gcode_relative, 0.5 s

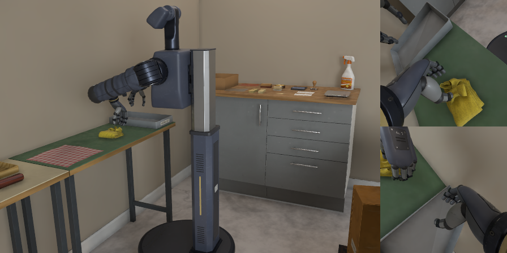R 471 -368 139, 0 1 -100, 96 28 0, 58, tips 15 10 124, 21 83 125, 4 83 125, -13 84 122, -28 85 109. L 477 -149 66, 6 30 -95, 18 94 30, 59, tips 15 -10 124, 21 -83 125, 4 -83 125, -12 -84 122, -28 -85 109. Base. Camera -706 1667 585, 36 -90 -25, -93 -37 -2

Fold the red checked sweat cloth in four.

T1 G91 G1 X2.4 Y45.7 Z-3.8 A0.2 B0.0 C-1.9 S58.3
T2 G91 G1 X3.5 Y45.9 Z47.7 A-12.0 B2.4 C9.3 S58.9
